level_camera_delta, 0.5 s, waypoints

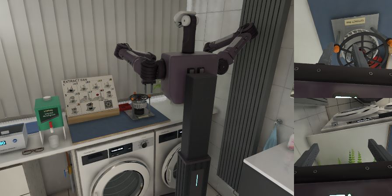R 474 424 1514, 0 100 -1, -93 0 -37, 110. L 12 503 1527, -1 100 1, -97 0 -25, 40. Base. Camera 739, 0 34 94, 100 0 0

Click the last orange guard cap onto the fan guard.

R499499499 L472458392500500500500 B500500500
